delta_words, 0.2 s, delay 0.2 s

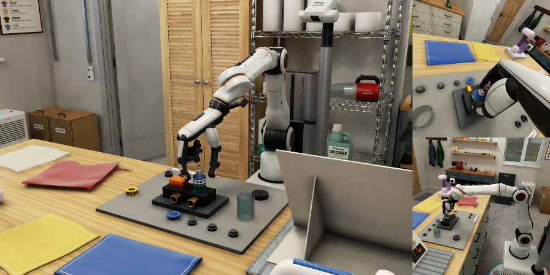R -30 457 1160, 4 98 -17, -96 -1 -28, 31, tips 21 30 177, 22 103 178, 9 61 105, -14 58 93, -30 56 83. Base. Camera 578, -1 29 96, 100 2 0

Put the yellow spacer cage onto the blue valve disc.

R left 11 up 40 away 6 tipnear 2 tipright 1 open 1t500500500i500500500m500500499r500499501l500499501
